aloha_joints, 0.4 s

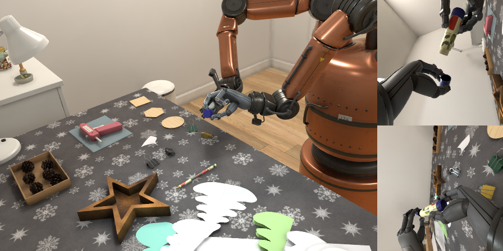R joints 48 70 27 102 115 53 -58, 587 -180 137, 54 70 46, 76 -18 -63, 17, tips 12 23 104, 20 53 106, 5 53 105, -8 36 47. L joints -14 73 -4 88 -22 -73 -54, 656 -89 178, 96 -10 -26, -10 76 -64, 19, tips 13 -24 104, 20 -56 105, 5 -55 105, -9 -36 47. Torso joints 98. Camera 1171 568 642, -47 -71 -51, -80 60 -10
[-0.252, 1.275, -0.069, 1.542, -0.385, -1.268, -0.935, 0.23, 0.013, -0.024, 0.104, 0.020, -0.056, 0.105, 0.005, -0.055, 0.105, -0.009, -0.036, 0.047, 0.834, 1.214, 0.470, 1.773, 2.007, 0.929, -1.019, 0.21, 0.012, 0.023, 0.104, 0.020, 0.053, 0.106, 0.005, 0.053, 0.105, -0.008, 0.036, 0.047, 0.098]

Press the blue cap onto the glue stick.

[-0.294, 1.337, 0.002, 1.574, -0.149, -1.559, -1.143, 0.05, 0.014, -0.037, 0.101, 0.019, -0.051, 0.104, 0.005, -0.049, 0.103, -0.009, -0.035, 0.048, 0.834, 1.213, 0.470, 1.773, 2.006, 0.928, -1.017, 0.03, 0.015, 0.039, 0.099, 0.018, 0.044, 0.102, 0.005, 0.045, 0.102, -0.008, 0.037, 0.047, 0.098]
